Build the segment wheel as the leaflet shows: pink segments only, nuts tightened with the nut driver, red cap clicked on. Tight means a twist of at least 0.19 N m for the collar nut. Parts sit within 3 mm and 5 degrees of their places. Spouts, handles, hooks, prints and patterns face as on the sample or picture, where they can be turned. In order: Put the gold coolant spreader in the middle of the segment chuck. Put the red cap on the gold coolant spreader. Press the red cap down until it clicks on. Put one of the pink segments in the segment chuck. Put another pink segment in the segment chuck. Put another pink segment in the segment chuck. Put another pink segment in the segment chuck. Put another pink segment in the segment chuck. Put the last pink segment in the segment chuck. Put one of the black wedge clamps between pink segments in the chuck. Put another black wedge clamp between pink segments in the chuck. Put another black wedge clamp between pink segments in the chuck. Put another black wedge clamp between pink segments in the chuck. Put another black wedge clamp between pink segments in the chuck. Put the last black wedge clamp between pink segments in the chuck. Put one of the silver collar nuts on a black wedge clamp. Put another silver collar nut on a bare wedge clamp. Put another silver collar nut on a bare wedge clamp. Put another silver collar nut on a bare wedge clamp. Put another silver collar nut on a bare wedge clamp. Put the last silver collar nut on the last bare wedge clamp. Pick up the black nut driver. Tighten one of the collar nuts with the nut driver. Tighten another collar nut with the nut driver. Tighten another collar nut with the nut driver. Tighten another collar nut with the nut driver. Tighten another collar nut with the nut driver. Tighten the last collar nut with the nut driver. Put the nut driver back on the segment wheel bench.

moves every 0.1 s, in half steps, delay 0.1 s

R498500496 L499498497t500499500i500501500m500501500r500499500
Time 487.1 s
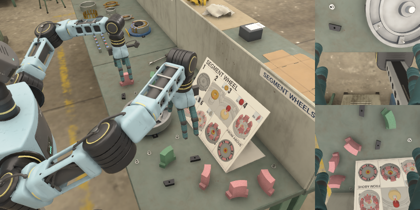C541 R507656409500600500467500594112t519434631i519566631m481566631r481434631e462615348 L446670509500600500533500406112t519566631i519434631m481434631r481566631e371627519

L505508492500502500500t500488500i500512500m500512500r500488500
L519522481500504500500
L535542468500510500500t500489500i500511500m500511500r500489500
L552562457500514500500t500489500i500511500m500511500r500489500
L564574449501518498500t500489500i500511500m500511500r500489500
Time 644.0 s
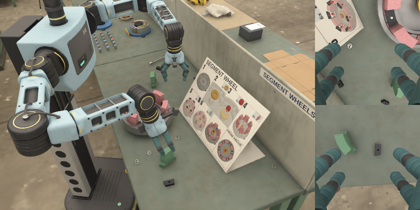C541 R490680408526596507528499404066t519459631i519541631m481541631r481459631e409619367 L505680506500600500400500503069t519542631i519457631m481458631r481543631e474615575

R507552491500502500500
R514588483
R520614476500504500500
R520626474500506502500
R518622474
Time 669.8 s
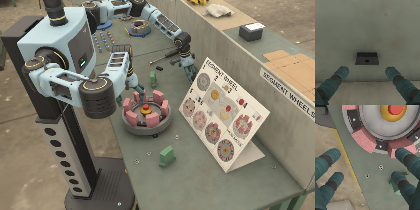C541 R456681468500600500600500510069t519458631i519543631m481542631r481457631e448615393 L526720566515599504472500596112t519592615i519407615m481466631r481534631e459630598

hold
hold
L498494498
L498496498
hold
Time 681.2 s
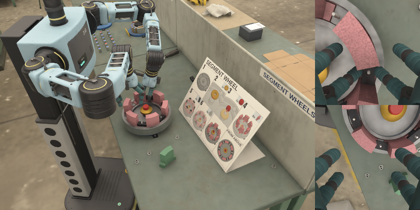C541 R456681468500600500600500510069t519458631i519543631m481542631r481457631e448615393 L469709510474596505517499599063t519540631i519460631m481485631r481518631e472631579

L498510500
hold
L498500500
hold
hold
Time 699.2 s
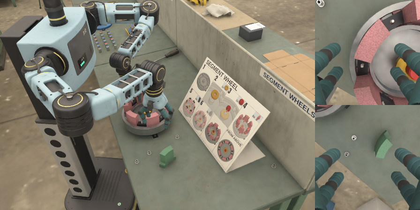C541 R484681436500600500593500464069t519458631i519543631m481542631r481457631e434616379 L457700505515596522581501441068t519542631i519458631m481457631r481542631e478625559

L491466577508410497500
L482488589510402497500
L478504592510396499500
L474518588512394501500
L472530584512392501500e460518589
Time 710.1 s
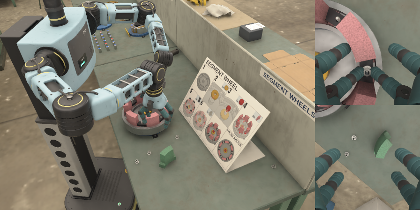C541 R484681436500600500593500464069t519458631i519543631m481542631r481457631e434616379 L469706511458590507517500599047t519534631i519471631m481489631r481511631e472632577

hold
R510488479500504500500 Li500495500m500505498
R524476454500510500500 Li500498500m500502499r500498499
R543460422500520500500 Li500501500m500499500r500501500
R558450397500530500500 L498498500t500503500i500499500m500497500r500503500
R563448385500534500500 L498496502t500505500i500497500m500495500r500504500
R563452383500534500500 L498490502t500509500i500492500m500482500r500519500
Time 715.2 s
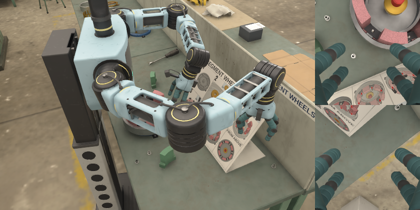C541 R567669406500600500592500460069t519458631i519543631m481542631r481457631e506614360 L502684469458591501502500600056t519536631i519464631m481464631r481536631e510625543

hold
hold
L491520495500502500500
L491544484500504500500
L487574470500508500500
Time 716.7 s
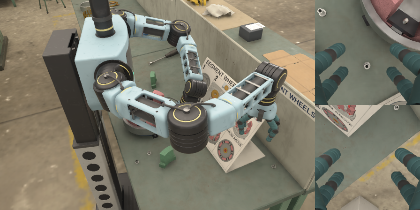C541 R568670406499600500592501460069t519458631i519543631m481542631r481457631e506614360 L499710459458590505512500599056t519536631i519464631m481464631r481536631e510638528

hold
L499506502500494500500t500488500i500512500m500512500r500488500
L500512500500490500500
L500520500500486500500t500488500i500512500m500512500r500488500
L500524500500484500500i500509500m500509500r500491500
L500528500500482500500t500495499i500506499m500506499r500493499
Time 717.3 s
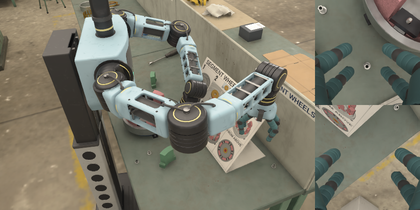C541 R568670406499600500592501460069t519458631i519543631m481542631r481457631e506614360 L499712458457590504508500600035t519525631i519474631m481474631r481526632e510639528

L500530500500482500500t500495500i500505500m500505500r500495500
L500530500500482500500t500497499i500503499m500503499r500496499
L500530500500484500500t500497499i500505499m500505499r500495498
L502530501500486500500i500502499m500502499r500497499
L500528500498488499500t500497500i500504499m500504499r500495499
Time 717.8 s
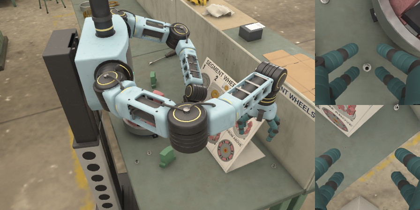C541 R568670406499600500592501460069t519458631i519543631m481542631r481457631e506614360 L500718458457590499496500600021t519519630i519481631m481481631r481518631e509643529

L500528500t500500501i500501500m500501500r500499500
L497524501t500499500i500503500m500503500r500497500
L497522501i500501500m500501500r500500501
L497518501t500501500i500499501m500498501r500503501
L497514501t500501501
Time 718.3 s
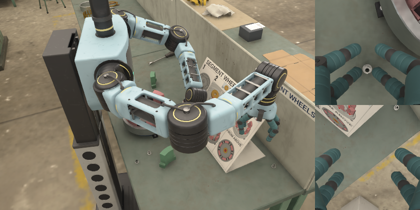C541 R568670406499600500592501460069t519458631i519543631m481542631r481457631e506614360 L500723458457590496491500600016t519517630i519484630m481485630r481514630e507646529

L499510502
hold
hold
hold
hold
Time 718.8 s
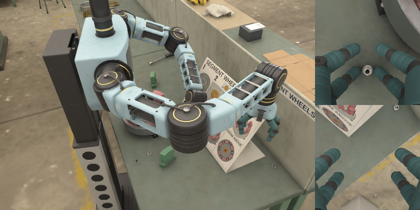C541 R568670406499600500592501460069t519458631i519543631m481542631r481457631e506614360 L500725458457590496491500600018t519518631i519483631m481483631r481517631e507647529

L497500501t500494500i500505500m500505500r500495500
hold
Lt500494500
L497500501t500494500i500505500m500505500r500495500
Lt500494500i500505500m500505500r500495500
Lt500494500i500505500r500495500
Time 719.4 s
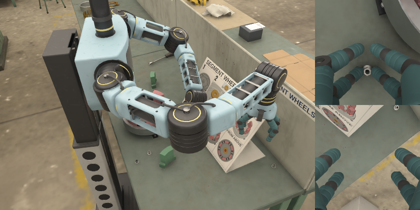C541 R568670406499600500592501460069t519458631i519543631m481542631r481457631e506614360 L500726457457590496491500600004t519510631i519489631m481488631r481512631e507647529

Lt500495500i500505500m500499500r500501500
L497498501i500505500r500501499
L497484501t500494496i500509495m500512495r500488495
L497470501t500491495i500513493m500516493r500484493
L499456504t500497498i500504497m500507498r500493498
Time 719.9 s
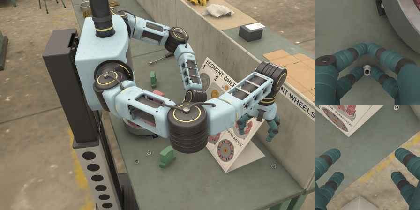C541 R568670406499600500592501460069t519458631i519543631m481542631r481457631e506614360 L500725457457590496491500600000t519505631i519493631m481489631r481511631e507647529

L497454503t500498499e510472508
L497464501i500503498e508478503
Lt500498499
Lt500498499
Li500503499
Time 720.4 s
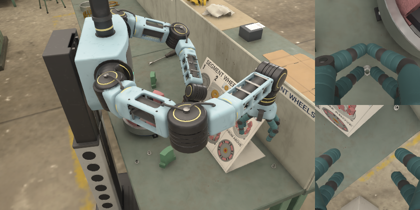C541 R568670406499600500592501460069t519458631i519543631m481542631r481457631e506614360 L500718457457590496491500600000t519505631i519492630m481489631r481511631e508643530

hold
hold
Lt500514500i500492500
Li500491500
Lt500515501
Lt500517501i500490501
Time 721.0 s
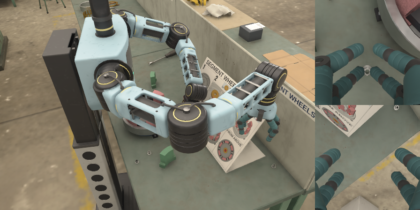C541 R568670406499600500592501460069t519458631i519543631m481542631r481457631e506614360 L500718457457590496491500600014t519516631i519486630m481489631r481511631e508642530

Lt500516500i500489501
Li500489501
Li500489500
hold
hold
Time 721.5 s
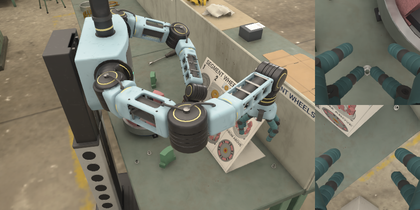C541 R568670406499600500592501460069t519458631i519543631m481542631r481457631e506614360 L500718457457590496491500600045t519534631i519472631m481489631r481511631e508642530

hold
L499474504501498498500
L497448503500492500500
L494422506500476500500
L485410514500458500500
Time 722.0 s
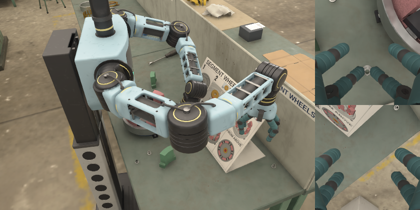C541 R568670406499600500592501460069t519458631i519543631m481542631r481457631e506614360 L500713458458591495489500599049t519534631i519469631m481489631r481511631e509641531

L469402527500434500500
L451404542500418500500e479448615
L434424555499412502500
L424452560499416502500
L430486556499430502500
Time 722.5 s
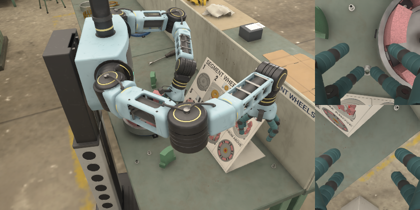C541 R568670406499600500592501460069t519458631i519543631m481542631r481457631e506614360 L493697464466591477446501584049t519534631i519469631m481489631r481511631e507632549

L442510545499448504500
L460514529499468504500
L478510514
L490504505
L495502502502498501500
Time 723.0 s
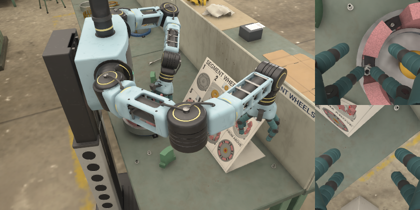C541 R567670406499600500592501460069t519458631i519543631m481542631r481457631e506614360 L485697470472590467424500565049t519534631i519469631m481489631r481511631e499632563

hold
L497500501
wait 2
L497504501
L497508501
L495512502
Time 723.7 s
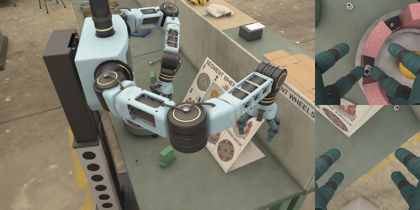C541 R567670406499600500592501460069t519458631i519543631m481542631r481457631e506614360 L484698470472591468424500565049t519534631i519469631m481489631r481511631e499632563

L497514503
L497514503
L497514501
L497514501
L497514501
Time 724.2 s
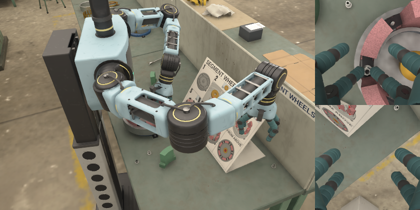C541 R567670406499600500592501460069t519458631i519543631m481542631r481457631e506614360 L484700471472591468424500565049t519534631i519469631m481489631r481511631e499633563

L497514501
L497514501
L497514501
L497514501
L497514501
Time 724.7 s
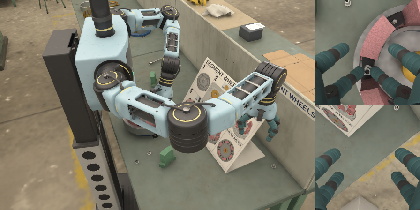C541 R567670406499600500592501460069t519458631i519543631m481542631r481457631e506614360 L484703470472591468424500565049t519534631i519469631m481489631r481511631e499635562

L497514501
L497514501
L497514501
hold
hold
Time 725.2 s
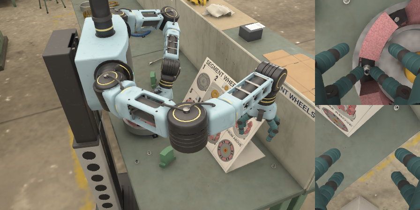C541 R567670406499600500592501460069t519458631i519543631m481542631r481457631e506614360 L484706470472591468424500565049t519534631i519469631m481489631r481511631e499636562

L497498501
L497498501
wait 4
Li500498500m500505498r500495498
L497502501i500499500m500502499r500498499
L497500501t500501500m500499500r500501500
Lt500504500i500497500m500497500r500503500
L497496501t500506500i500495500m500495500r500505500
L499490502t500507500i500493500m500477499r500522500
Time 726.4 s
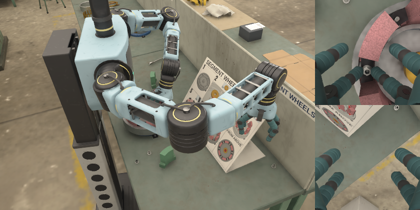C541 R567670406499600500592501460069t519458631i519543631m481542631r481457631e506614360 L484706471472591468424500565053t519536631i519467631m481487632r481513631e499636562

L504470508t500502500i500497500m500477499r500523500
L510450518498498499500t500497500i500499500m500482499
L525440543495492502500i500501500
L541438571492484506500
L555448604483468511500m500499500
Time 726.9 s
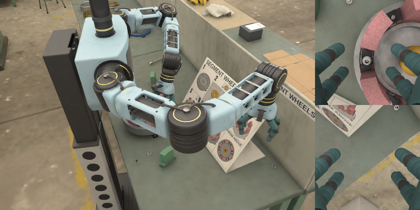C541 R568670406499600500592501460069t519458631i519543631m481542631r481457631e506614360 L487699474473590466422500563058t519537631i519463631m481464631r481535631e497633566

L563458630473450516500t500499500
L562478651464434519500
L560498663455424518500
L556522668450416514500
L554544667448412509500
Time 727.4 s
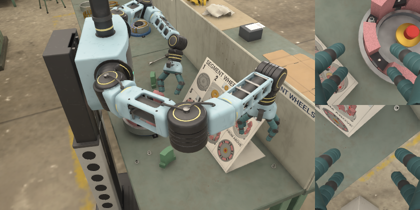C541 R567670406499600500592501460069t519458631i519543631m481542631r481457631e506614360 L499693499480577439405500531057t519536631i519463631m481464631r481536631e467629588

L559564652450414504500
L565578631455420497500
L570574586466434494500
L570562541475448493500
L564550503483462494500
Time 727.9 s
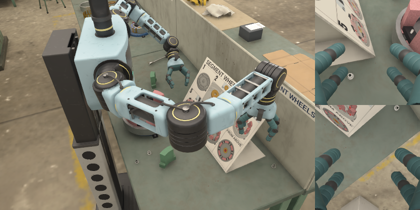C541 R567669406499600500592500460069t519458631i519543631m481542631r481457631e506614360 L512704523518552417402500479056t519536631i519463631m481464631r481536631e446627592

L558538480487472495500
L546528472491482495500
L529516476
L514506484
hold
